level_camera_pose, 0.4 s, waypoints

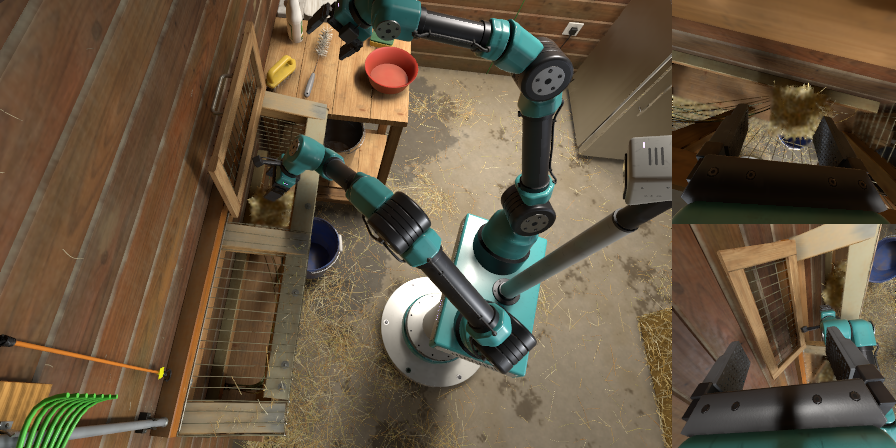R 13 740 807, -65 75 7, 75 66 -8, 94. L -153 1154 633, -58 81 -12, 0 15 99, 80. Camera 2135, 4 92 40, 100 -4 0
R503685452435575507575566492094 L462789408442581488500515599080

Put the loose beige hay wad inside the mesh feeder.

L479765411442581488499515599080
